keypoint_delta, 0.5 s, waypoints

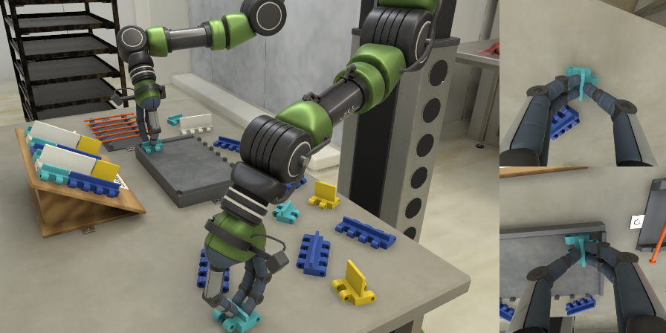R -248 422 1062, 1 100 0, -51 1 86, 4, tips 0 -10 145, 12 10 146, -12 10 146. L -16 451 495, 0 100 0, -76 0 -66, 2, tips 0 8 144, 12 -10 146, -12 -11 146. Base. Camera 482, 0 42 91, 100 -1 0

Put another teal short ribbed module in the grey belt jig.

R518474493507500487491501513t500492500i500508500m500508500 L472435588500500507499500491t500493498i500506498m500506498 B500500500
